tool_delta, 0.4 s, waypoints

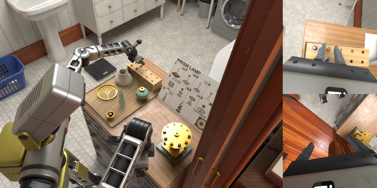R -8 752 344, 0 100 0, -5 0 100, 110. L -4 1031 1187, 43 85 31, 60 0 -80, 28. Base. Camera 1151, 0 75 66, 100 0 0

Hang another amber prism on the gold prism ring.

R500500500 L487499520500500500500 B500500500
